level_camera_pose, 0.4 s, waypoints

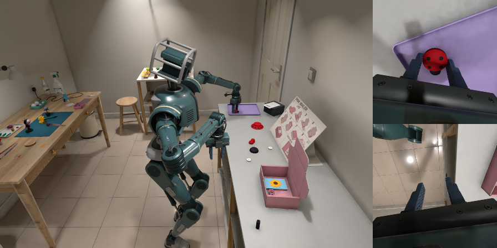R 113 732 959, 0 100 -1, 100 0 10, 45. L 365 917 1823, -1 100 -1, 61 1 79, 50. Base. Camera 935, -3 49 87, 100 5 0
R528683490500600499600500510045 L591729706499600499561501579050 B500500500

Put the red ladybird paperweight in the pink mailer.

L591726706499600499564501576047
